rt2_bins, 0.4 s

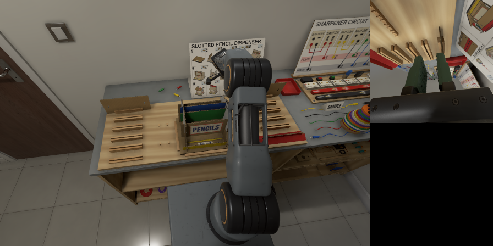R 618 -182 153, -1 -50 -86, 100 -1 0, 20. Base. Head -8 55. Camera 11 156 753, 57 -8 -82, -14 -99 0

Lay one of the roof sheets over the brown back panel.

0 143 104 82 84 128 128 202 128 128 128 128 128
